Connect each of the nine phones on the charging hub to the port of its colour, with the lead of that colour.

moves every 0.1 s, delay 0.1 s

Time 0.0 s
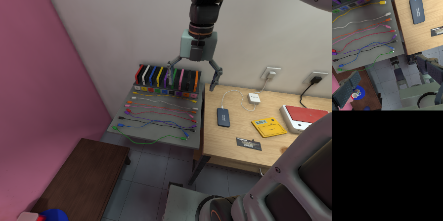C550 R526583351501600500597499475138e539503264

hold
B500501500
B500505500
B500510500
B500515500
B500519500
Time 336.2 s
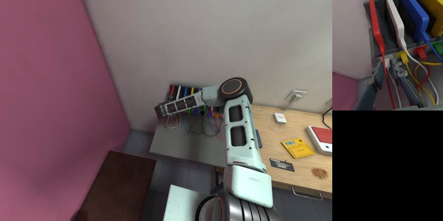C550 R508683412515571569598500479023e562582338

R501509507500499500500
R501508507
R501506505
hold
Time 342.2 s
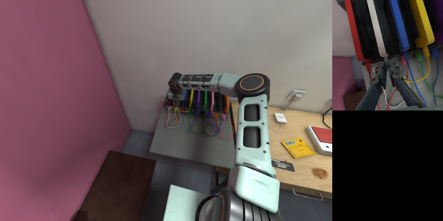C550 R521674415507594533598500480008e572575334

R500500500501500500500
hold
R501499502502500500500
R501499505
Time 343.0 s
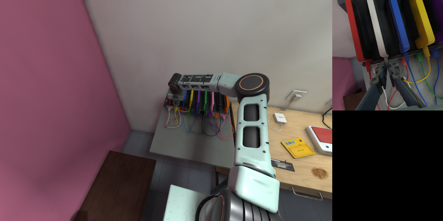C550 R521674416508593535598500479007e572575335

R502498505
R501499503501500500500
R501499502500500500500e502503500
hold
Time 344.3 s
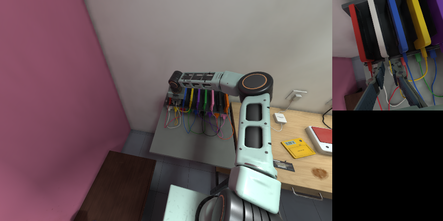C550 R522669416507594535598500479018e573572333

R543492491e532494483
R546499491e533496481
R538509492
R527518495
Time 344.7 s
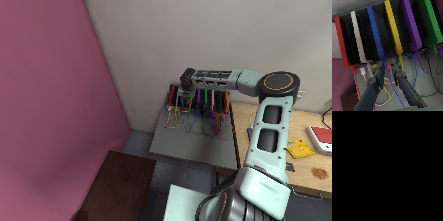C550 R540665412507594534598500479018e588568325

R513522497499500500500
R504519499
R500511500
hold
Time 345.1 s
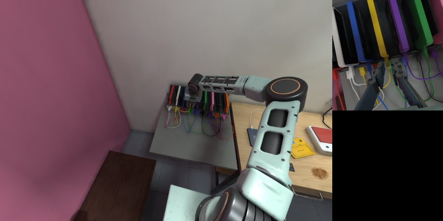C550 R546674411507594533598500479018e590572324

R500500500
hold
R500500500500500500482
hold
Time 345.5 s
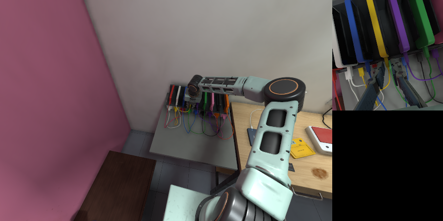C550 R546674411507594533598500479018e590572325

hold
hold
hold
hold
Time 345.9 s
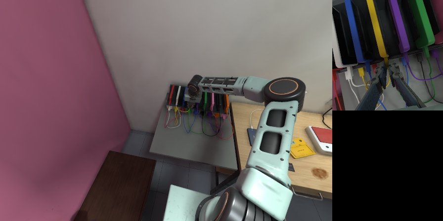C550 R546674411507594533598500479008e590572325

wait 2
R500500501
R501500503
R501499505501500500500
R501499507
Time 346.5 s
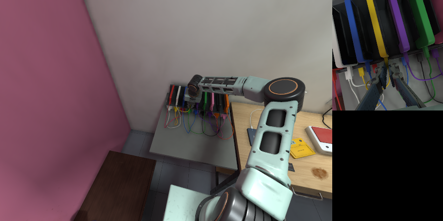C550 R546674411507594533598500479007e589572325

R502499508502500499500
hold
R501499506
R501500504502500500500
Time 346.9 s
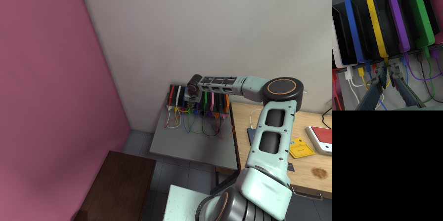C550 R546674411507594533598499479007e589572326

R501500502501500501500
R501500501
Re502504500
hold
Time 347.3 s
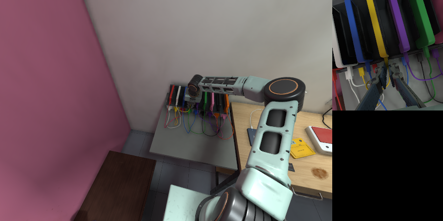C550 R546674411506594533598501479007e590572325

hold
R500500501500500500511
R500498501
R500488500
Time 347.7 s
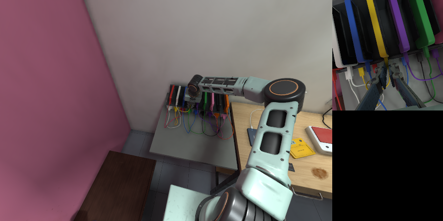C550 R546674411507594533598500479013e590572325

R503478499
R517478496
R532485493e520490482
R543492491e526496478
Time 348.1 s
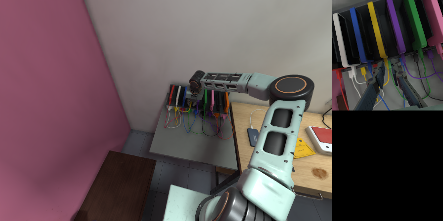C550 R551666410507594533598500479018e595567319

R545500490e525498478
R538510492e520504483
R527519494e513509491
R514522497e507513498
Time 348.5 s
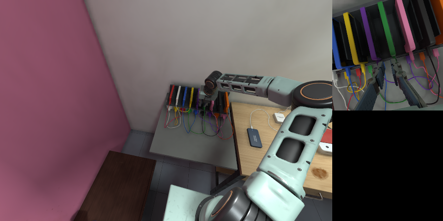C550 R568668406506594533598501479018e603568312

R504519500
R500512500
hold
hold
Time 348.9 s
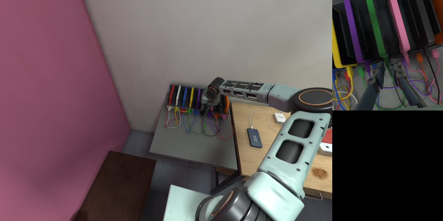C550 R570674405507594533598500479018e604572313

hold
R500500500500500500482
hold
hold
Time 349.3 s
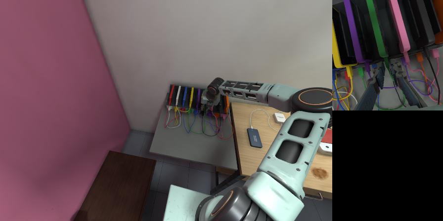C550 R570674405507594533598500479010e604572313

hold
hold
hold
hold
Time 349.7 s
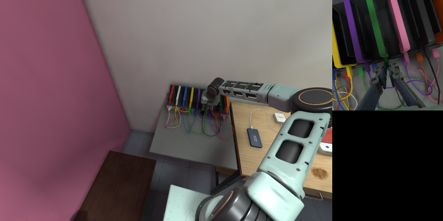C550 R570674405507594533598500479007e604572313

R500499501496500501500
R500498502492500501500
R500498504494500501500
R500498506499500500500
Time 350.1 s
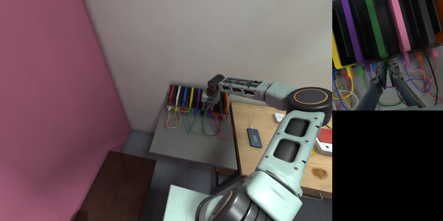C550 R570674406505596526598500479007e602573315

R501499507502500500500
R502498508
R502499507
R501499506
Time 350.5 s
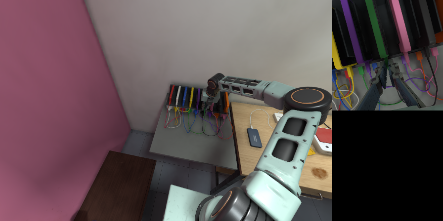C550 R570674406505597525598500479007e601573316

R501499504
R500500502501500500500
R500500501
hold
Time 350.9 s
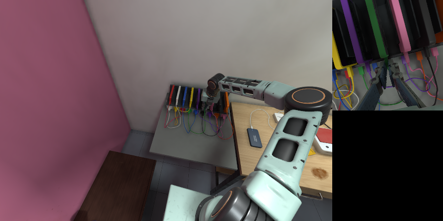C550 R570674406505597525598500479007e602573316

hold
R500500501500500500511
R500498501
R500489500501500500500
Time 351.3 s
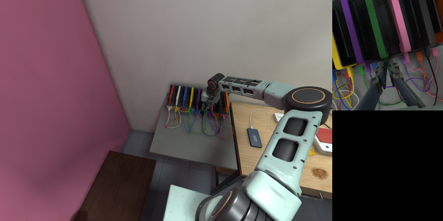C550 R570674406505597525598500479016e601573316

R503479498502500500500
R516478495503500499500e511486484
R528485493504500499500e517492479
R529502493504500499500e517500481
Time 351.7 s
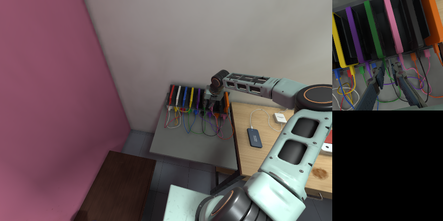C550 R575666405506596529598500479018e604568312

R522517494503499499500
R512522497502499500500
R504520499502500500500
R500512500
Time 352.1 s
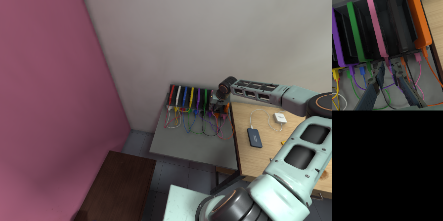C550 R583673402506594533598501480018e609571306

hold
hold
hold
R500500500500500500482
hold
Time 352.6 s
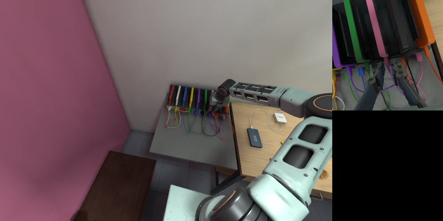C550 R583674402507594533598500479017e609571307

hold
hold
hold
hold
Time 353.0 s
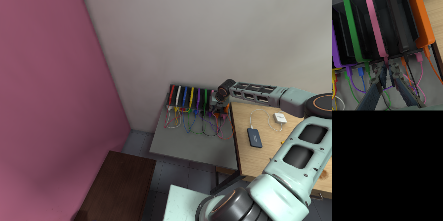C550 R583674402507594533598500479007e609571307

R500499500499500500500
R500499501498500500500
R500499502
R500499504
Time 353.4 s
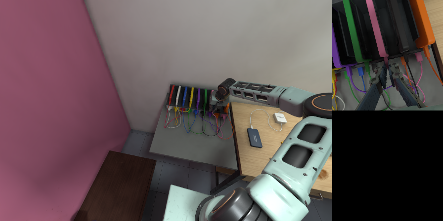C550 R583674403507595531598500479007e609571307

R501499506501500500500
R502498508
hold
R501499507
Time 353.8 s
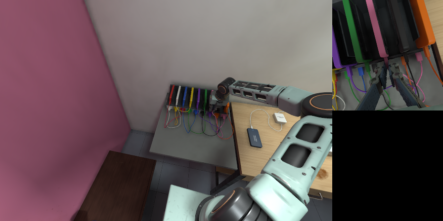C550 R583674403506595530598500479007e608572309

R501499505
R501499502501500500500
R500500501
hold
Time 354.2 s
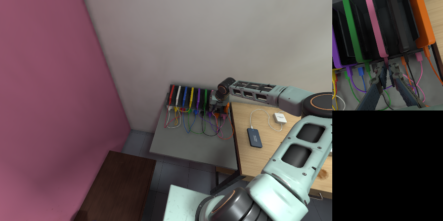C550 R583674403506595531598500479007e608571308

hold
R500500501500500500511
R500498501
R500488500e502496496
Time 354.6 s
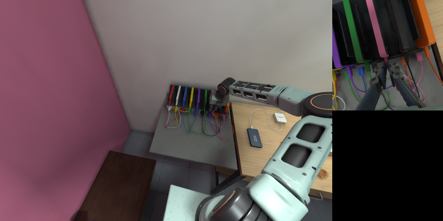C550 R582674403506595531598500479017e608571308

R503479499e504492492
R517478496501500500500
R531484493
R542492490
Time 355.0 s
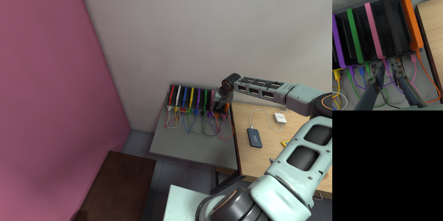C550 R590665401507595532598500479018e612567302

R546499490501500500500e517505477
R539509492e515511482
R528518494e510514490
R512522498501500499500
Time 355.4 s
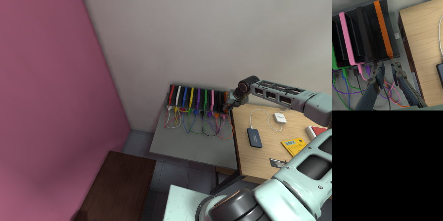C550 R606669398506594533598501479018e617571295

R504520500
R500511500
hold
hold
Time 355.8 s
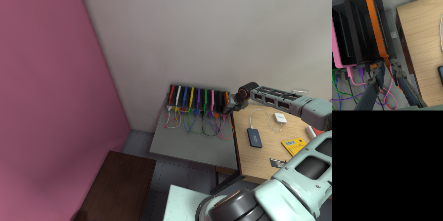C550 R607674397507594534598500479018e618573295

R500500500
R500501500500500500482
hold
hold
hold
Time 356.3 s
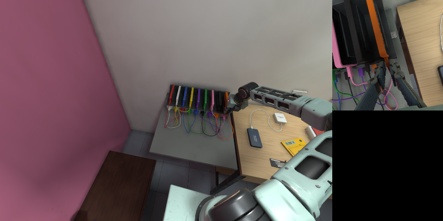C550 R607674397507594534598500479008e618573295

hold
hold
hold
R500499500499500500500
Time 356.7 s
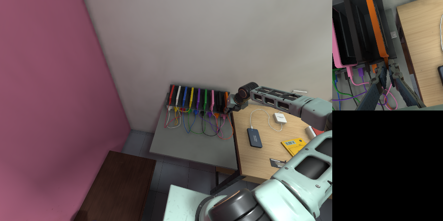C550 R607674397507594534598500479007e618574295

R500499500498500501500
R500499503
R501499505
R502498506502500499500
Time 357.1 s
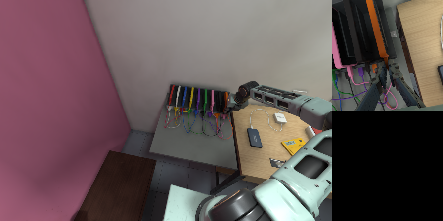C550 R607674398506595531598500479007e617574296

R502498508
R502498507
R501499505502500500500
R501499503501500500500
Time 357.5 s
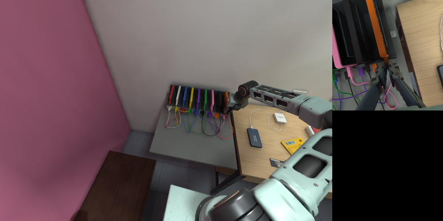C550 R607674398507595531598500479007e617574297

R500499501
R500500501
hold
hold
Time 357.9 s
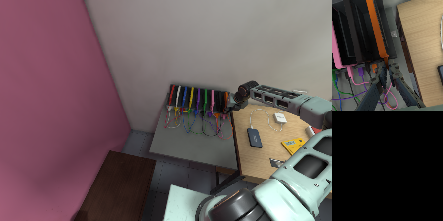C550 R607674398507595531598500479007e617574297

R500500501500500500511
R500498501
R500488500e501495496
R497477500e501491494
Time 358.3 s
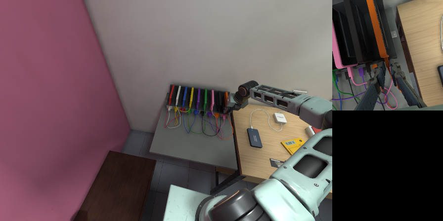C550 R607674398506595531598500479019e617573297

R485474502e496485499
R470478505e490483508
R458487509500500500500e486487515
R451495510e484493520
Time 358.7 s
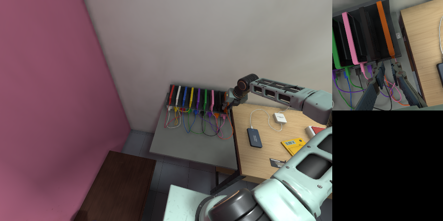C550 R600664399507595532598500479018e615568297

R448499510e482495522
R448500510501500500500e480495523
R448500510e478497524
R449499510e477499524
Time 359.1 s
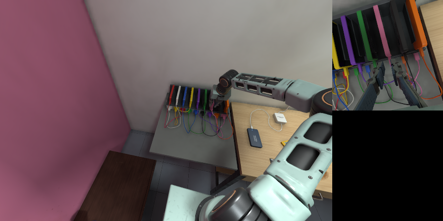C550 R578663403507594532598500479018e607565307

R447499510e475500525
R448499510e473501525
R449500510e471502524
R449500510501500500500e470503523
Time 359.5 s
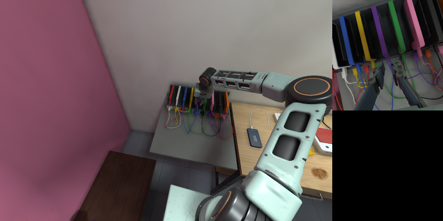C550 R555662408507594532598500479018e596565318

R448499510e468504522
R449500510e467505521
R454505508e469508519
R462509507e473511516
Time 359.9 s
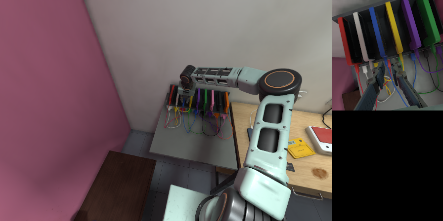C550 R532662413507594533598500479018e581566328

R477515505
R491517502
R499511500501499500500
hold
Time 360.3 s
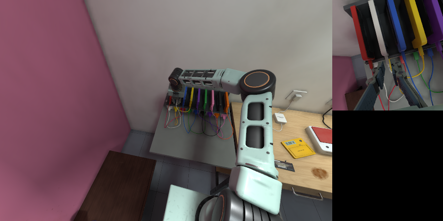C550 R521668415507594533598500479018e573571333

hold
hold
R500505502
R501510504
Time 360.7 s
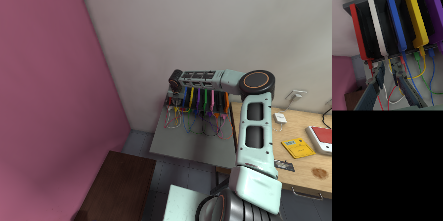C550 R521669415507594534598500480018e573572333

R501512503
R500510501
R499506500
hold
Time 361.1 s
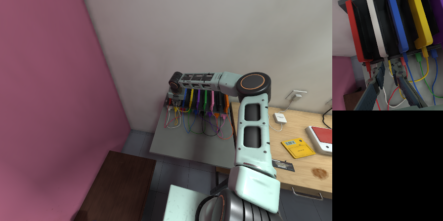C550 R521674416507594533598500480018e572574334

hold
hold
R500500500500500500482
hold
hold
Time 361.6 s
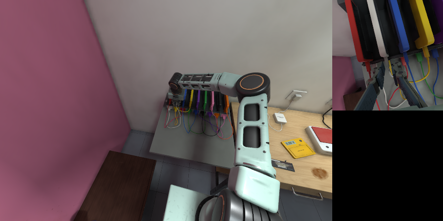C550 R521674416507594534598500480015e572574334

hold
hold
hold
R500500500502501500500
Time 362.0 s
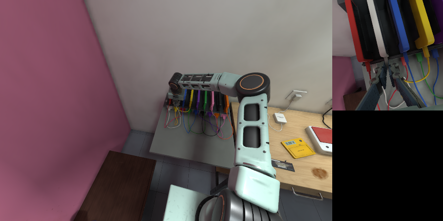C550 R521674416507594534598500480007e572574334

R500501500505501499500
R500501501506500499500
R501500504503499499500
R502499506
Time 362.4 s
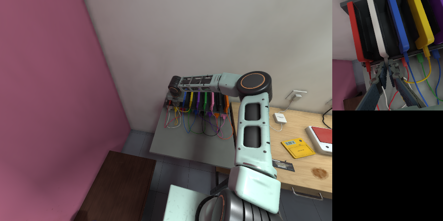C550 R521674416508591540598500479007e572573334

R502498508501500500500e501505501
hold
R502499507
R502499505
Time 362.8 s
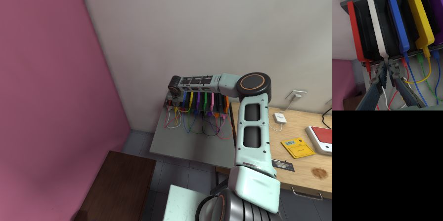C550 R521674416508592539598500479007e572574334

R501499502501500500500
R501500501500500500500
hold
hold
R501499501500500500513
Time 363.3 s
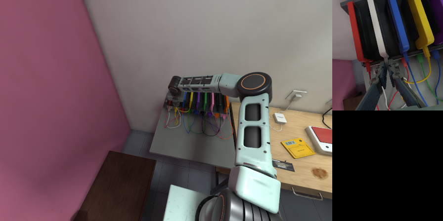C550 R521674416508592539598500479007e573573334

R500498501
R499492498
R498486493
R498478489
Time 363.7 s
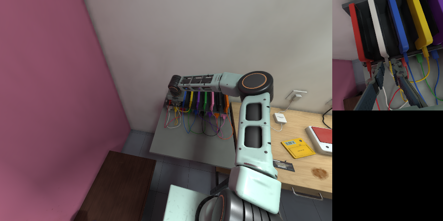C550 R521672415508592539598500479020e573572333

R498472486
R497466482e508477489
R496463480e508476487
R496466480e506476487
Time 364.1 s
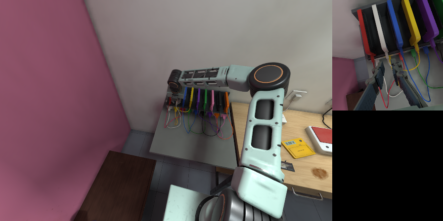C550 R519656407508591540598501480020e576560328

R496471482
R496477486
R498484490
R500492495
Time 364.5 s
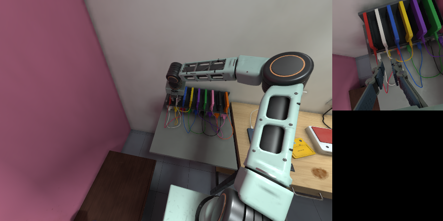C550 R518647401508591540598500479020e578553324

hold
hold
R499500500
hold
